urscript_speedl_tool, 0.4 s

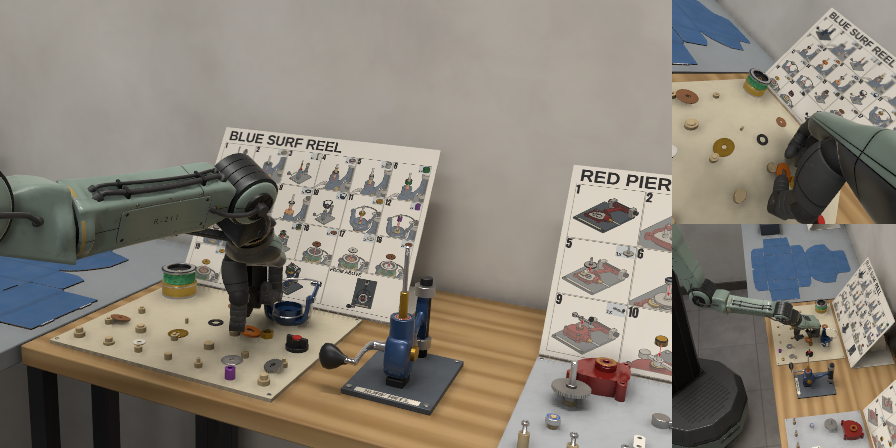R -116 421 1017, 0 100 0, 9 0 100, 17, tips 22 31 129, 23 81 130, 8 52 90, -13 48 79. Base. Camera 440, 1 25 97, 100 -5 0

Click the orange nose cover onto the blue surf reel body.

speedl(in_tool([-0.009, 0.004, -0.009, -0.05, 0.16, -0.35]), a=5)
rq_move(218)
set_thumb([0.000, 0.000, 0.000])
set_index([0.000, 0.000, 0.000])
set_middle([0.000, 0.000, 0.000])
set_ring([0.000, 0.000, 0.000])
set_base([0.000, 0.000, 0.000])
